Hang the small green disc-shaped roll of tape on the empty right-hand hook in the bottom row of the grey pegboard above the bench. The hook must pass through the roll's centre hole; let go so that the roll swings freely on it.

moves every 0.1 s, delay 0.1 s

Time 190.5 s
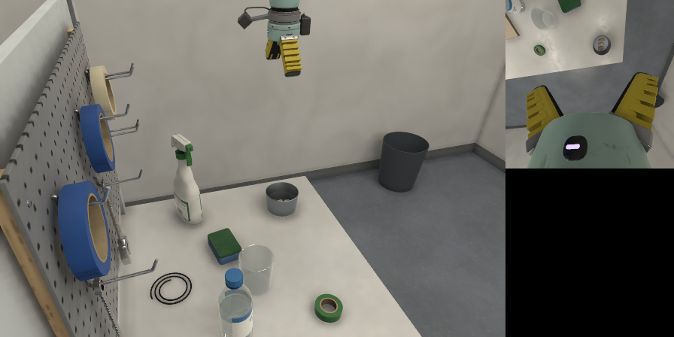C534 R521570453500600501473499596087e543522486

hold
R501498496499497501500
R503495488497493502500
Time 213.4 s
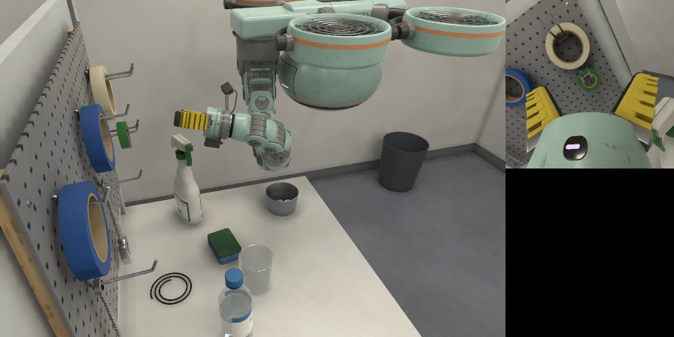C534 R461595440402480498490537592087e520637464

hold
hold
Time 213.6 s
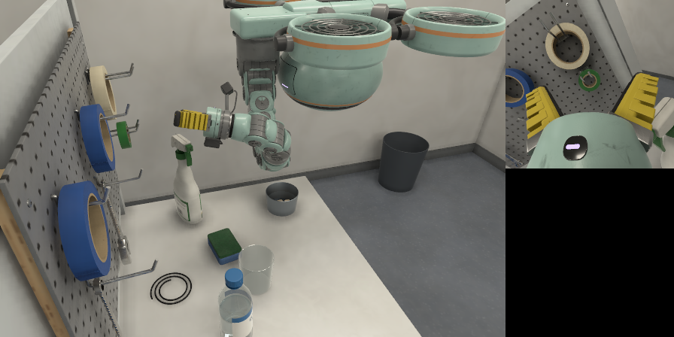C534 R461595440402480498490537592087e520637464

hold
hold
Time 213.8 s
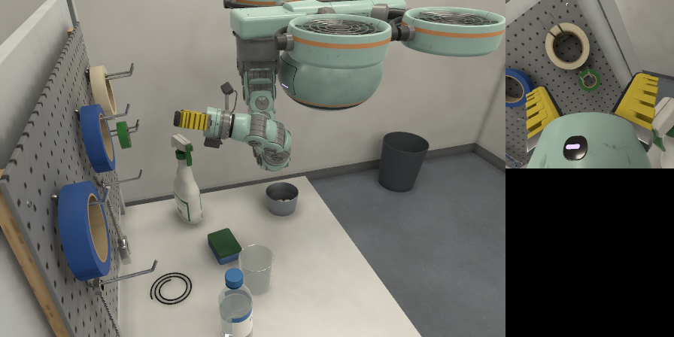C534 R461595440402480498490537592087e520637464

hold
hold
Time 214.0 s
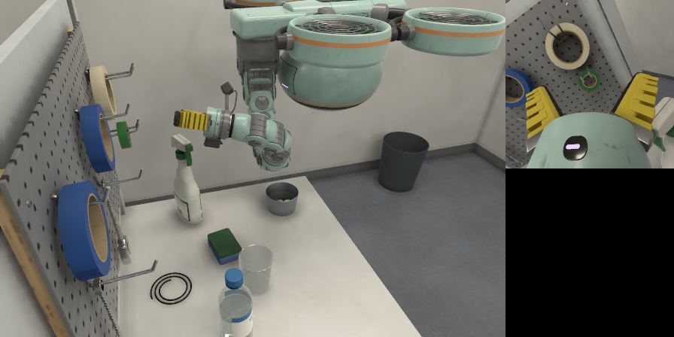C534 R461595440402480498491538592087e520637464

hold
hold
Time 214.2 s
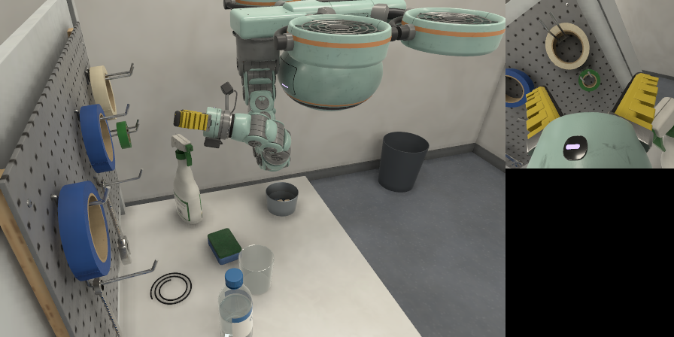C534 R461595440402480498490538592087e520637464

done
